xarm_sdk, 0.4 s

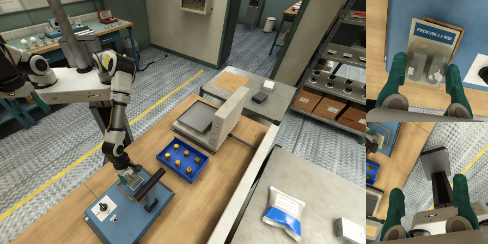R 465 26 1359, 0 0 -100, 0 -100 0, 72. L 554 270 1004, 12 12 -98, 71 -70 0, 57. Camera 938 458 1727, -69 10 -72, 13 99 1
right.set_servo_cartesian([465.0, 25.9, 1358.9, 180.0, 0.1, 0.0])
right.set_gripper_position(850)
left.set_servo_cartesian([554.3, 270.5, 1004.3, 179.9, -9.9, 45.3])
left.set_gripper_position(677)

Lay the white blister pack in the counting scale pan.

right.set_servo_cartesian([464.1, 26.5, 1359.1, 180.0, 0.0, 0.0])
left.set_servo_cartesian([487.2, 336.1, 1020.7, 180.0, -9.7, 45.3])
left.set_gripper_position(606)
